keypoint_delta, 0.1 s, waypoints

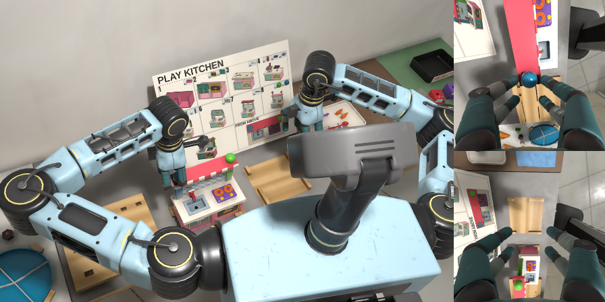R 251 889 731, 0 100 -1, 46 -1 -89, 51, tips 19 -34 130, 19 34 131, -19 34 131, -19 -34 131. L -70 924 610, 0 100 0, 31 0 -95, 32, tips 19 24 131, 19 -24 131, -19 -24 131, -19 24 131. Base. Camera 1109, 6 80 60, 100 -7 0

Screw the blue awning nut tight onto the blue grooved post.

R500500500498500504502500496t500500500i500501500m500501500r500499500 L508500490525500526475500474t500500500i500500500m500500500r500500500 B501500500
